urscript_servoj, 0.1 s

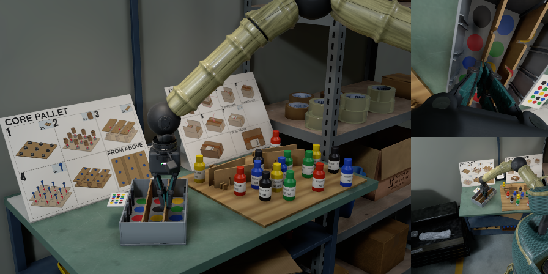R joints 113 3 24 73 -32 -47 -81, 897 -70 61, 0 0 -100, 93 36 0, 3. Torso joints 731. Base. Camera 368 1043 670, 33 -88 -33, -94 -35 0
servoj([1.9793, 0.0596, 0.4131, 1.2695, -0.5609, -0.8252, -1.4183])
rq_move(248)
set_torso([0.731])
set_base([0.000, 0.000, 0.0000])

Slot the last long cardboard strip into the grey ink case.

servoj([1.9743, 0.0574, 0.4107, 1.2682, -0.5618, -0.8210, -1.4156])
rq_move(255)
set_base([0.000, 0.000, -0.0002])
